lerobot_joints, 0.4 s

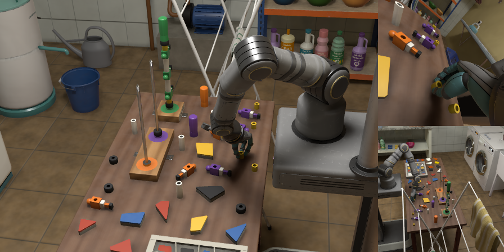R joints -45 54 -35 130 7 33 136, 284 -67 22, 4 -4 -100, -60 -80 1, 12, tips 12 26 104, 20 50 106, 5 51 105. Torso joints 589. Base. Camera 158 1237 1069, 18 -79 -58, -98 -19 -4
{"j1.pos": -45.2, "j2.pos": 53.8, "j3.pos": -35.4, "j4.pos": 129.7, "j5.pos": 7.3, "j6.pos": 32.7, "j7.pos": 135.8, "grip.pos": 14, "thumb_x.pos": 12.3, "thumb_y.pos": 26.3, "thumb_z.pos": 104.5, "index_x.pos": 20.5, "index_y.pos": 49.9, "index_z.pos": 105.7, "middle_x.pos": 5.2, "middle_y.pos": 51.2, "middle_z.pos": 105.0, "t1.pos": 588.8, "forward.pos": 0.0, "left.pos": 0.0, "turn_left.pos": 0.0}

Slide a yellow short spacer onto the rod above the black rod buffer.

{"j1.pos": -48.0, "j2.pos": 42.4, "j3.pos": -46.5, "j4.pos": 134.0, "j5.pos": -7.0, "j6.pos": 32.6, "j7.pos": 126.6, "grip.pos": 0, "thumb_x.pos": 13.4, "thumb_y.pos": 33.6, "thumb_z.pos": 101.8, "index_x.pos": 19.3, "index_y.pos": 45.2, "index_z.pos": 103.9, "middle_x.pos": 5.2, "middle_y.pos": 48.8, "middle_z.pos": 104.1, "t1.pos": 587.2, "forward.pos": 0.0, "left.pos": 0.1, "turn_left.pos": 0.0}
